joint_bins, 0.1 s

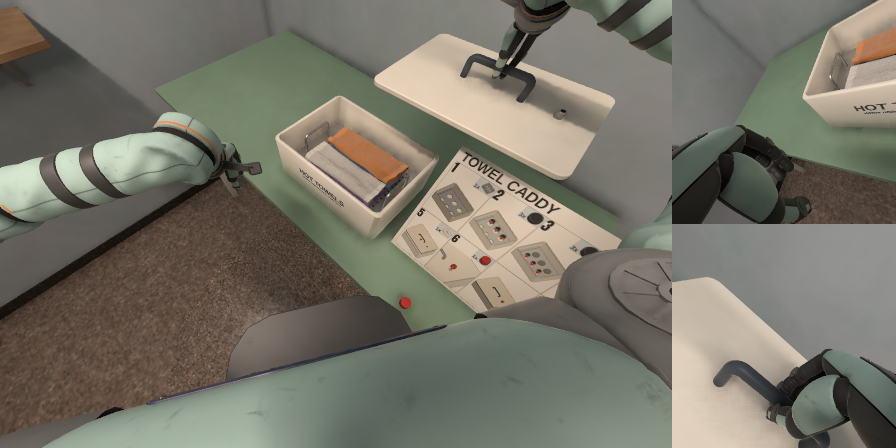R joints 67 86 -44 108 111 -131 141, 480 -423 1149, 3 3 -100, 49 -87 -1, 0, tips 13 35 103, 18 47 105, 3 46 104. L joints 68 51 -63 123 77 -108 117, 459 109 997, 0 1 -100, -100 0 0, 29, tips 13 -19 104, 18 -60 105, 3 -60 105. Torso joints 295. Base. Camera 98 -17 1405, 45 -12 -88, -22 -97 2

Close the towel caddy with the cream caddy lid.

136 120 121 126 132 121 138 0 128 128 128 128 128 128 128 128 128 128 128 128 128 128 128 128 90 128 128 128 128 128 128 128 128 128 128 128 128 128
